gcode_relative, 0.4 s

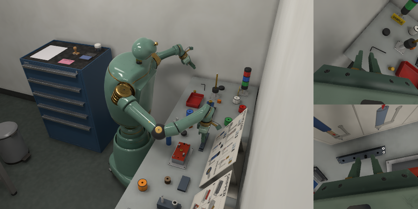R 593 -162 48, -1 1 -100, -4 -100 -1, 30. L 341 528 150, 59 27 -76, 42 -91 1, 19. Base. Camera 789 -1327 1157, -32 74 -59, 93 37 -4

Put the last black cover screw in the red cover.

T1 G91 G1 X-0.3 Y0.3 Z-14.5 A0.0 B0.0 C0.0 S23.8
